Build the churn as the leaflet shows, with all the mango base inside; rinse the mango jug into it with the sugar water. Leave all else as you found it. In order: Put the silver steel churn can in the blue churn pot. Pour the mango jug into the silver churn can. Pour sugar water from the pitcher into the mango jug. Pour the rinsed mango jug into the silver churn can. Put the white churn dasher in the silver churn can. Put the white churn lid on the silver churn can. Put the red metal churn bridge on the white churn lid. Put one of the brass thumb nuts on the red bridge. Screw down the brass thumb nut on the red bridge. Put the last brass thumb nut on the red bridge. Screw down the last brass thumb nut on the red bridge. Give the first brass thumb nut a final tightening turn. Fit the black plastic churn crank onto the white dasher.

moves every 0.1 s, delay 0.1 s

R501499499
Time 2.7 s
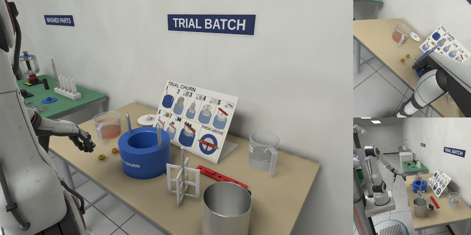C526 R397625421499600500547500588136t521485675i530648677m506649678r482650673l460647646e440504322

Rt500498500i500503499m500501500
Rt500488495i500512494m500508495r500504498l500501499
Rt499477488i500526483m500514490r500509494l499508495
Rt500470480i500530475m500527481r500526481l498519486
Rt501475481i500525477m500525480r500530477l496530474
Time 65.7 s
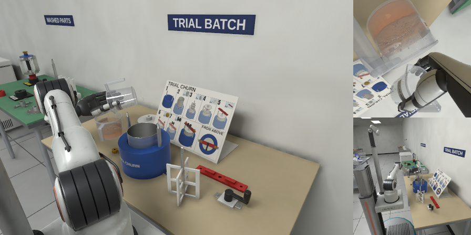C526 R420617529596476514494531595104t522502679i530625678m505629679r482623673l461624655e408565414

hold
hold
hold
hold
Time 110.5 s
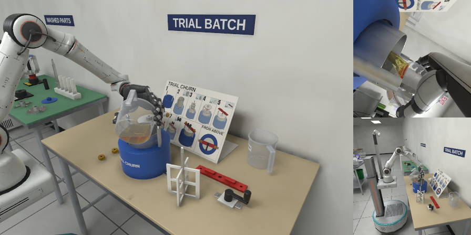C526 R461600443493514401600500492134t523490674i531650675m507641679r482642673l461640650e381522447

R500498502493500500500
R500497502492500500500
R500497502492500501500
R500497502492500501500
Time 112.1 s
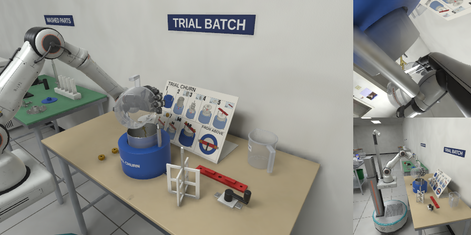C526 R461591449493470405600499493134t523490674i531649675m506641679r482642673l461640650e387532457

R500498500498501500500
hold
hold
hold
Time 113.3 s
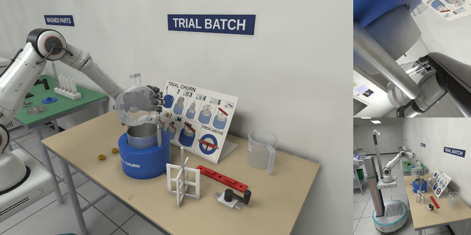C526 R461590450492467406600499492134t522490674i531649675m506641679r482642673l461640650e387533457

hold
hold
hold
hold
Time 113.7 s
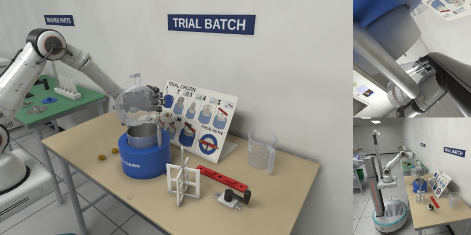C526 R461590450492467406600499492134t522490674i531649675m506641679r482642673l461640650e387533457

R499506495508500500500
R499512491517500499500
R499513488524499498500
R499513485529499498500
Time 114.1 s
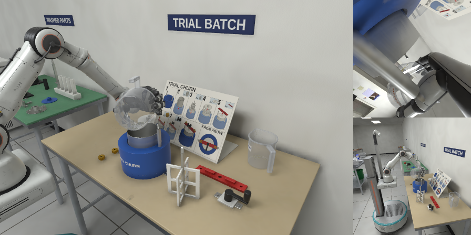C526 R461595447492482402600499492134t522490674i531649675m506641679r482642673l461640650e385529454

R498508483533500498500
R498501483534500498500
R498497484534500498500
R498495484534500497500
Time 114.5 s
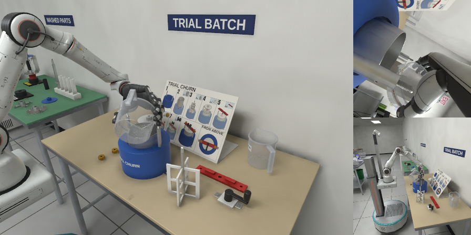C526 R460600440493530405600501492134t522490674i531649675m506641679r482642673l461640650e374514437

R499494485534500497500
R499493486534500497500
R499490490534500497500
R498488494534499497500
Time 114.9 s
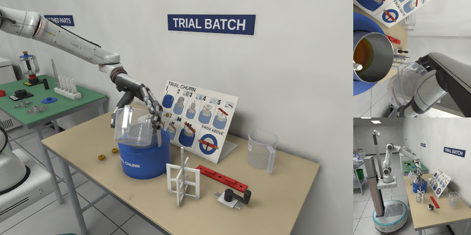C526 R460601436494573432600501492134t522490674i531649675m506641679r482642673l461640650e358505415

R499487495534499497500
R498488496532500498500
R491490501526501498500
R482494508519501498500
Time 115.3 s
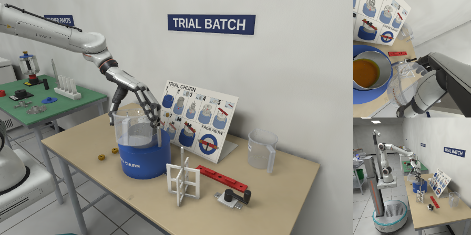C526 R459597437497597474600502493134t522490674i531649675m506641679r482642673l461640650e339504402

R471499519510500498500
R462502527503501499500
R457503530
R457503530
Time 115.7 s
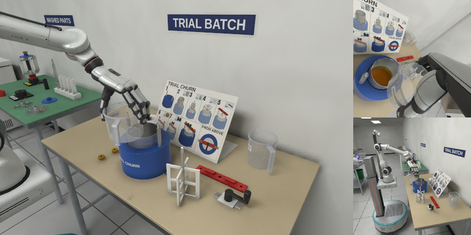C526 R445597447500599488600499492134t522490674i531649675m506641679r482642673l461640650e330506394

R458504531
R459504532500501502500
R462504535
R465504538
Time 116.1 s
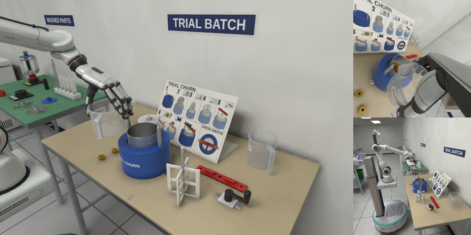C526 R427599461500599488600499491134t522490674i531649675m506641679r482642673l461640650e334506388

R468504542
R472504545500500502500
R477504547500501502500
R481504549
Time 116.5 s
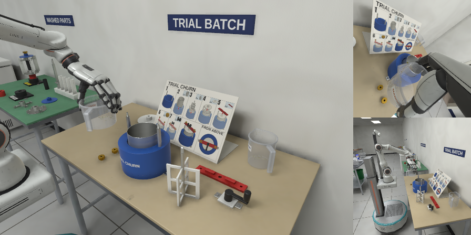C526 R413600479499599488600500490134t522490674i531649675m506641679r482642673l461640650e343504397

R486504550
R490504551t498515503i497480505
R493504552500500501500
R495505552
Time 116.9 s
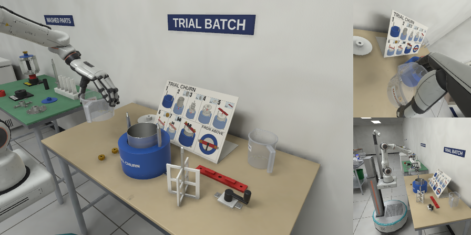C526 R407602502498599487599500489135t522489674i531649675m506641679r482642673l461640650e349504417

R496509552
R496516549
R496527539501501500500
R497536529
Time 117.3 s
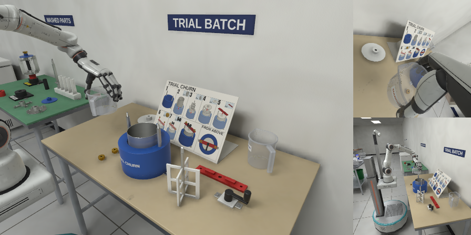C526 R405608523498599486599501489136t522487674i530650675m506641679r482642673l461640650e353510437

R498542518
R499543508
R500544501
R500543499
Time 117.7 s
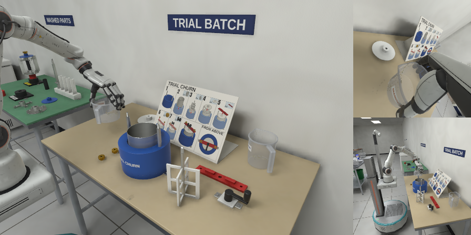C526 R404626531497599487599501488136t522487675i530651675m506641679r482642673l461640650e355515448

R500540499
R500535499
R500525498500501500500
R500515498
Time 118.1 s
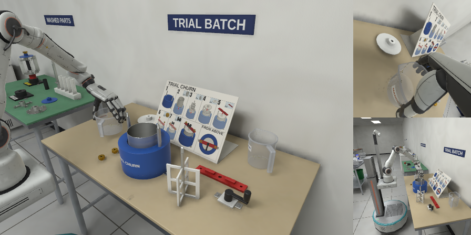C526 R404643531497599487599501488136t523487675i530652674m506642678r482642673l461640650e356520455

R500506499
hold
hold
Rt497511502i499483505m501487501l500501499
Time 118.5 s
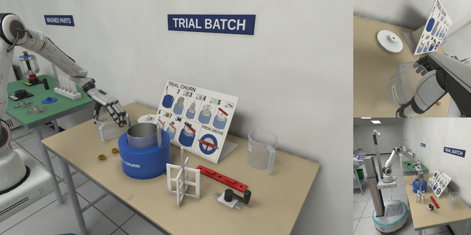C526 R404646531498599487599501487136t523487675i530653674m506642678r482642673l461640650e356520456

R501500498t499504501i500494502m501496501
R501499498t500499500i500501500m500501500r500501500l500501500
Ri500500499m500501500r500502500l499504498
Rt500499500i500500499m500501500r500503500l499505498
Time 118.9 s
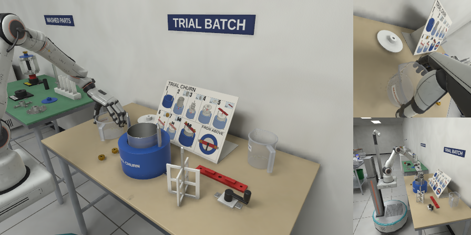C526 R405646531498599487599501487136t523484674i531656673m506644678r482642673l461638650e356520456

Ri500500499m500501500r500503500l500504498
R500499499t500497500i499506497m500506499r500507499l500505497
Rt499488495i499514490m500511495r500513495l501509494
Rt499485492i499515488m500515492r500513494l500515490
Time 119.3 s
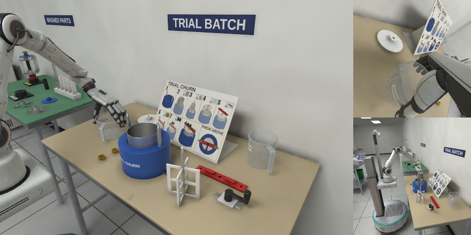C526 R405646531497599487599501487136t523481674i530659670m506649678r482648672l461644647e356520456

Rt499491494i500510492m500511494r500511494
Rt499499498i500502499m500505497l499507495
Ri500497503
Rt500502501i500496504
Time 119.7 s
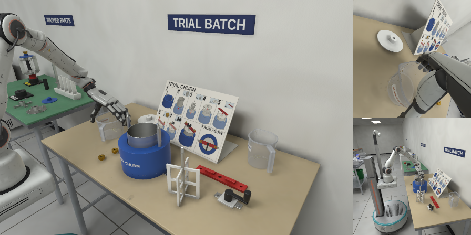C526 R405646531497599487599501487136t521471668i530670662m506661671r482661666l460658638e356520456

Ri500496504
Rt500501500i500496504
Rt501501500i500495504
Ri500495503
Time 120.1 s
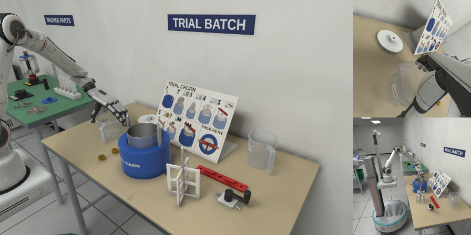C526 R405646531497599487599501487136t522472669i530665667m506661671r482661665l460658638e356520456

Ri500496503
R501489498t499500500
R501472498
R500459499
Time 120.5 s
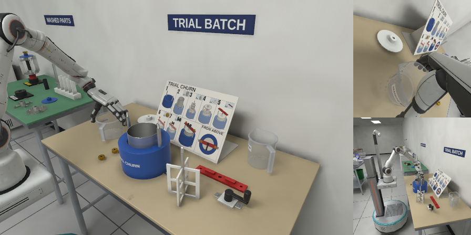C526 R405642531497599487599501487136t522473669i530661670m506661671r482661665l460658638e356518453

R500456499
R500466499
R500485499
hold
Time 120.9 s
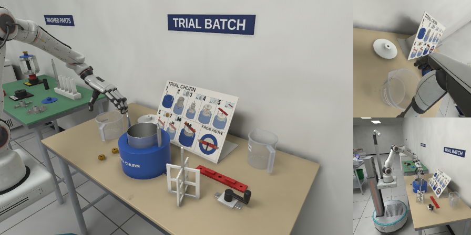C526 R405627530497599487599501487136t521473669i530661670m506661671r482661665l460658638e355515448

hold
hold
Ri501499500
Rt500502502i502496502m501498501r500488503l500498502
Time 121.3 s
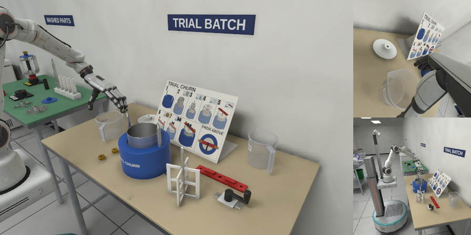C526 R405627531497599487599501487136t521473669i530661670m506661671r482661665l460658638e355515448

Rt500507505i503492505m502494504r500451500l502470514
Rt500510506i503488507m503491506r502409470l507423506
Rt501511506i502491505m502491506r503412438l510403466
Rt500506502i501495502r502448437l507432437
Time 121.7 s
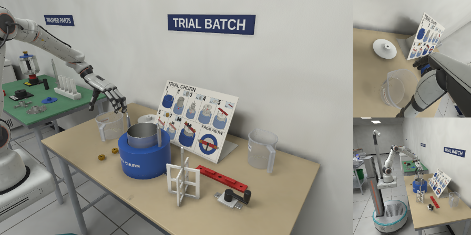C526 R405627531497599487599501487136t521480674i533652676m508654676r484587653l465602651e355515448

Rl503474445
Rm500499500r500501486l501498473
Rr501500492
R500488498501497500500t500509502i500497500m500494500r501500493l501501496
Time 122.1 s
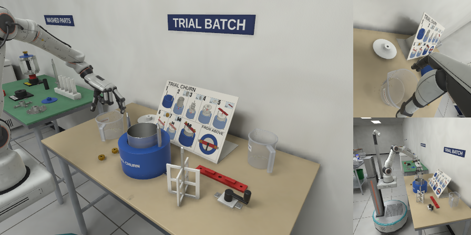C526 R405627531497599487599501487136t521484675i533645678m509650678r485558599l470555587e355515448

R500469498501493500500t500515502i500491500m500488500
R505456493501489501500t500514501m500488500r500500498
R512456484501486501500i501496498m500488500
R521467473502485501500i501495498m500488500
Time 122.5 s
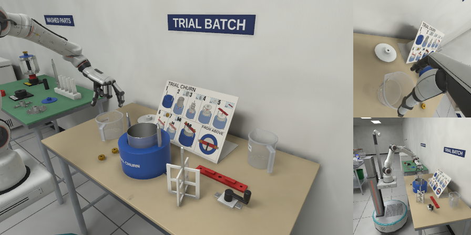C526 R406613529498599488600502500117t521498676i533635679m508638678r486557594l470556585e353509435

R528479464502486501500t500498499i500490499m500488500
R532490458501488501500t500487498i500488500m500488500
R534495457501488500500i500487500m500488500
R533496458501488500500i500487500m501488500
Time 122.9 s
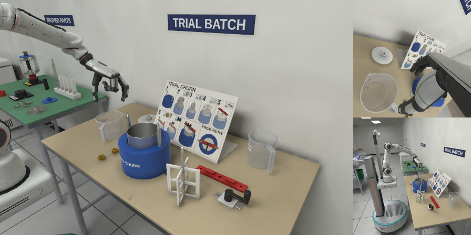C526 R419606513499599490598503521109t521492677i533624678m508623678r486557594l470556585e351504416

R533495457501489500500i500488500m501488500
R533496458501489500500i500488500m500488500
R533496458501489500500i500488500m500488500
R532496459501489500500i500488500m500488500
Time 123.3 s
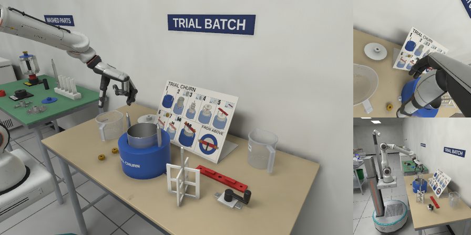C526 R434604495500600492592504539098t521488676i534608678m509607678r486557594l470556585e345504405

R530496462501490500500i500489500m500488500
R528497464501490500500t500501500i500497500m500498500
R527497466501490499500t500512502i500498499m500498498r500500498l500500498
R527497466501491499500t500503500i500498500m500497500r500500499l500499500
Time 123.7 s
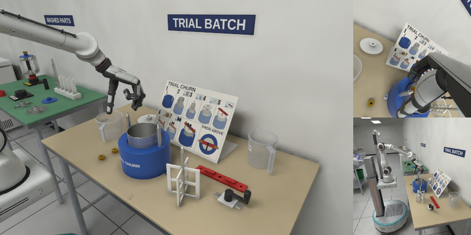C526 R447603479500600494584503554086t521489677i534597678m509597678r486557594l470556585e343504403

R527497466500491500500t500506499i500496500r500500501
R528497465500490500500t500507499r500500501l500500501
R528498464501489500500t500510499i500497500m500498500
R531497461501489500500t500512500
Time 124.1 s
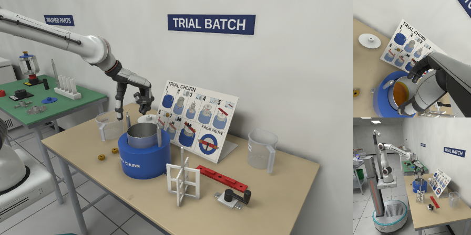C526 R459601464501600495575502566072t521500677i534594678m509593678r486557594l470555585e347504406

R532497460500489501500t500513500
R533497459500488501500t500515500
R533497458501488500500t500515500
R534497458501488500500t500516500
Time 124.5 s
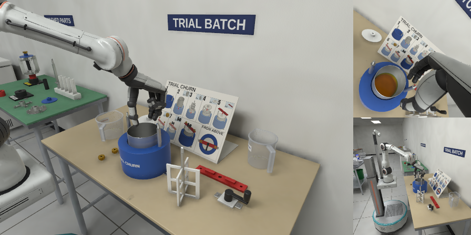C526 R474600446501600497562502578055t521516677i534592678m509592678r486557594l469556585e361505407

R533497459500488501500t500515500
R533497459500488501500t500514500
R533497459501489500500t500513500
R533497458501489500500t501510498i499494499m500495498r500500498l501500498
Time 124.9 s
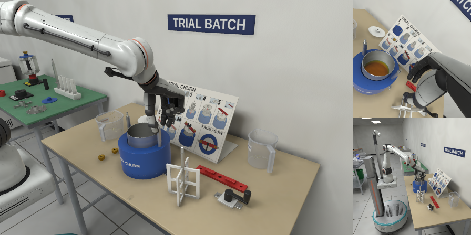C526 R489599428500600499546501589037t521534677i534592678m509592678r486557594l469556585e380511403

R530501462500489501500t500501500i500500501m500500501r499500500l501500500
R523511471500492501500t500501500i500501500m500500501r500500501
R515515482500495500500t500508498i500499499m500498499r500501498l500500499
R505509493t500502501i500501500m500501500r500500501l500500501
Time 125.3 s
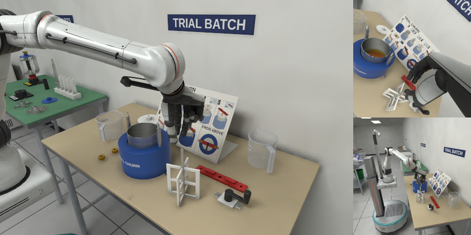C526 R501601413499600501533499594030t522540676i533592678m509591678r486557594l470556584e396520397

hold
Rr500500501
Rt500498500
hold
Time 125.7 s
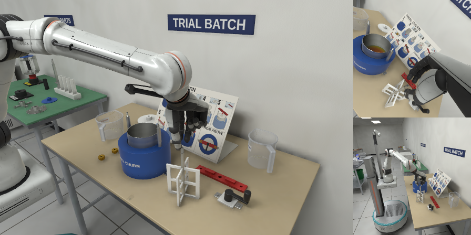C526 R502603412500600500532500595029t521541677i533592678m509592678r486557594l470556585e396520397

hold
R498499502
hold
hold
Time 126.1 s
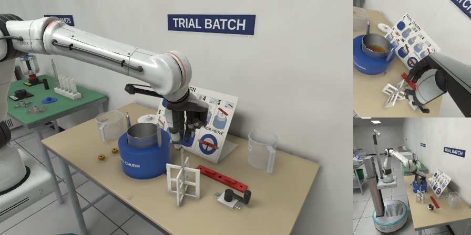C526 R502603412500600500532500595030t521541677i533592678m509592678r486557594l470556585e396519397

hold
R501517501500499500500
R503534502500498500500
R502536501
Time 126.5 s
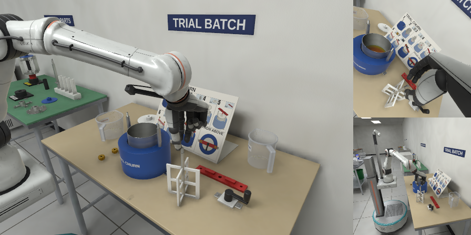C526 R502608412500600500531500595030t521541677i533592678m509592678r486557594l470556585e399521396

R500526500
R498513500
R498503501
hold
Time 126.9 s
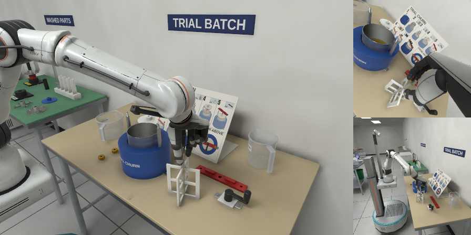C526 R503618412499600500531500595030t521541677i533592678m509592678r486557594l470556585e401523396

R499499500
hold
hold
Rt500505500i500495500m500495500
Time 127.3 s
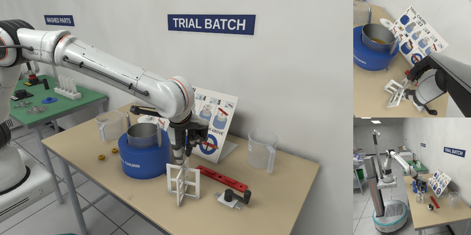C526 R503618412500600500531500595030t521541677i533592678m509592678r486557594l470556585e401523396

hold
Rt500505500i500495500m500494500
Rt500504500i500495500m500494500
Rt500504500i500495500m500494500
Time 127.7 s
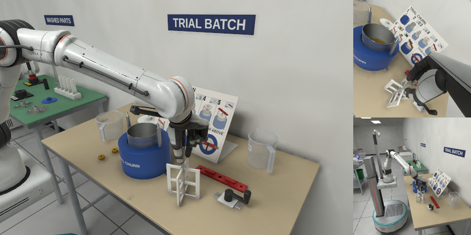C526 R503618412500600500531500595020t522546677i533587678m509586678r486557594l470556585e401523396

Rt500504500i500495500m500494500
Rt500504500i500494500m500494500
Rt500504500i500495500m500494500
Rt500504500i500494500m500494500
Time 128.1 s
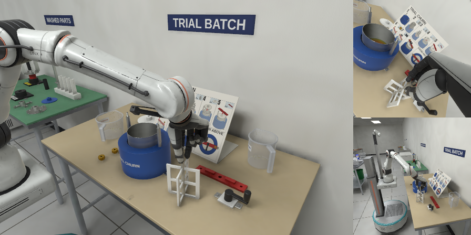C526 R503618412500600500531500595008t522550677i533580678m509578678r486557594l470556585e401523396

Rt499505500i500494500
Rt500502499i500499499m500498499l501500499
Rt500505498i499499499m500498498r500500496l501500496
hold
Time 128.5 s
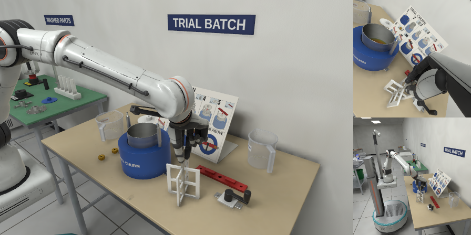C526 R503617412500600500531500595003t522552677i534576678m509575679r486557594l470556585e401523396

Rt500507498i499496499m499496498r500500496l501500496
Rr500500496l501501496
Ri500496499r500500496
Rt501505499i500497499m500497499r500501496l500501497
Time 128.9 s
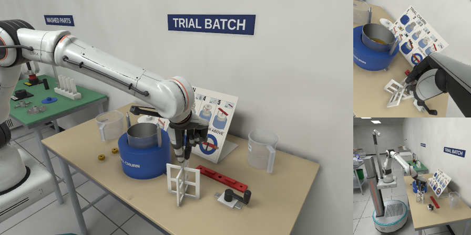C526 R503618412500600500531500595001t521553676i533576678m508574678r486557588l470556579e401523396

Rl500501498
R499498500t500505499r499502498
R499496500
R499494500
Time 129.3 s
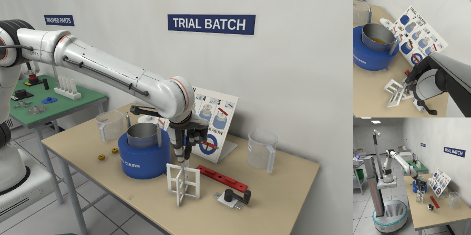C526 R503617412500600500531500595001t522553677i534576678m509574678r486558585l470558577e401523396

R499490501
R498486501
R498481500t500506499m500497499
R499476500500501500500t500506498i499497499r500501499l500500499
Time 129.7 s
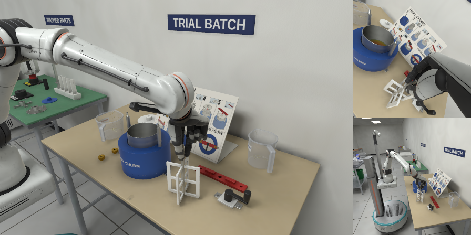C526 R503613413500600500531500595001t522553677i534576678m509574678r486559584l470558577e399522396

R500471500t500507498i499496499m500496498r500501498
R499466500500501500500l500501498
R498460501500502500500r500501498
R497455502500503500500
